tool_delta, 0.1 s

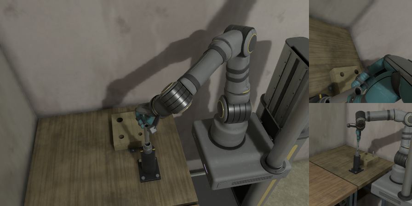R -37 647 531, 0 100 0, -71 0 71, 10, tips 12 25 104, 18 48 105, 4 48 105. Camera 1724, -1 71 70, 100 1 0

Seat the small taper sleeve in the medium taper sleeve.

R500500506500500500490t502512496i499491497m499496498
